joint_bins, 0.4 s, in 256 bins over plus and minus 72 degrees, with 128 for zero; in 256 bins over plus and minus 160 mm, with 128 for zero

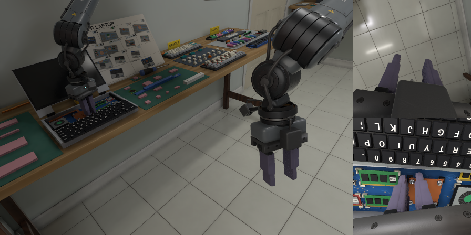R joints 86 31 -126 58 -55 16 -146, 588 -355 24, 0 0 -100, 100 -1 0, 15. L joints 65 30 -67 53 -75 -39 149, 646 333 69, 21 22 -95, 72 -69 0, 41. Torso joints 455. Base. Camera 1020 337 446, -69 -47 -55, -51 86 -8

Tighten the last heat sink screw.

128 128 128 128 128 128 127 1 128 128 128 128 128 128 128 111 128 128 128 128
